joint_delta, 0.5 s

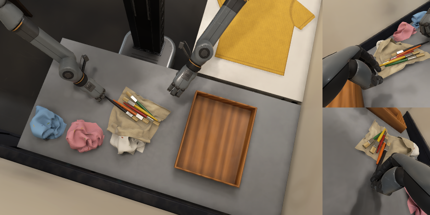R joints 67 40 -120 90 19 -6 56, 464 -34 31, -3 -7 -100, 34 94 -7, 0, tips 16 40 123, 24 51 124, 6 50 124, -13 52 121. L joints -42 61 -16 115 -31 -1 86, 362 304 128, 22 -25 -94, -95 16 -26, 10, tips 17 -34 124, 25 -60 124, 6 -60 125, -14 -61 121. Torso joints 820. Base. Camera 670 349 1165, -19 -6 -98, -30 95 0

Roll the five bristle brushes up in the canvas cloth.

R498476490476512499500500t501503499i500498499m500499500r500500500 L500500500500500501500501i500500500m500500500r500500500 B500500500
